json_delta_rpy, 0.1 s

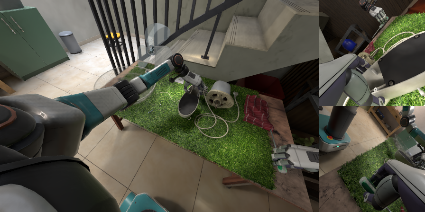R 525 -323 58, 12 3 -99, -28 96 -1, 19, tips 16 29 122, 21 63 123, 4 63 122, -13 59 120, -27 60 108. L 698 130 93, 20 -15 -97, -14 97 -18, 71, tips 15 -6 122, 21 -96 121, 4 -88 123, -12 -87 120, -28 -88 105. Camera 175 42 544, 53 35 -77, 55 -84 0

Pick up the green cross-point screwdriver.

{"right": {"position": {"x": 1.0, "y": 4.0, "z": 7.5}, "rotation": {"roll": -0.2, "pitch": 0.0, "yaw": -4.6}, "grip": 0.05}, "left": {"grip": 0.60}}
